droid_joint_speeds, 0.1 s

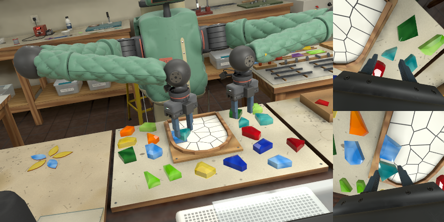R joints 107 36 -104 114 -80 81 -138, 677 -60 869, 0 0 -100, -55 83 0, 49. L joints 104 52 -101 127 97 -85 -85, 604 177 858, 0 0 -100, -35 94 0, 59. Torso joints 480. Camera 1546 -165 1371, -90 6 -43, 13 98 -13

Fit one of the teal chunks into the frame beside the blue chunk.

[0.00, 0.00, 0.00, 0.00, 0.00, 0.00, 0.00, 0.64, 0.00, 0.00, 0.00, 0.00, 0.00, 0.00, 0.00, 0.46, 0.000]
